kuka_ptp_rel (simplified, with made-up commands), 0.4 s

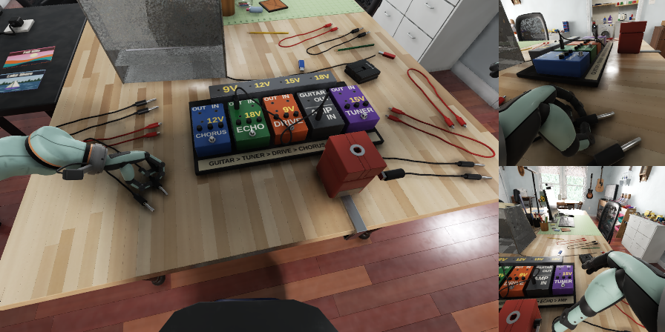R joints 97 131 -80 124 -67 44 -154, 441 -372 270, 17 62 -76, 96 -27 0, 81, tips 13 -10 103, 18 89 104, 3 90 105. L joints 73 83 -88 106 -36 37 132, 447 208 4, -41 -49 -77, -77 64 0, 3, tips 13 -28 90, 18 -49 92, 5 -37 56. Torso joints 163. Base. Head -1 44. Camera 192 -2 473, 54 -2 -84, -2 -100 1

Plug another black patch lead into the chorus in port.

L: PTP_REL {A1 7.57, A2 5.90, A3 -0.36, A4 5.16, A5 -2.91, A6 3.65, A7 7.16}
L: GRIP(0.0)
L: SET_thumb({thumb_x 0.8, thumb_y 0.9, thumb_z 0.1})
L: SET_index({index_x 0.1, index_y -0.8, index_z -0.2})
L: SET_middle({middle_x 0.0, middle_y 0.0, middle_z -1.5})
